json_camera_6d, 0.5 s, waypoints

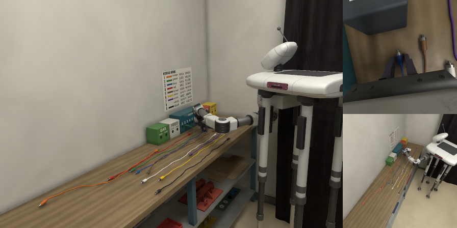R 271 129 1977, 31 77 56, 80 10 -59, 26. Base. Camera 668, -7 -96 -26
{"arm": {"position": [0.271, 0.129, 1.977], "rotation": [0.507, -0.629, 0.589, 0.804, 0.100, -0.586], "gripper": 0.026}, "base": [0.000, 0.000, 0.000]}

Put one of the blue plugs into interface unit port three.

{"arm": {"position": [0.271, 0.131, 1.978], "rotation": [0.514, -0.628, 0.584, 0.799, 0.102, -0.593], "gripper": 0.000}, "base": [0.000, 0.000, 0.000]}
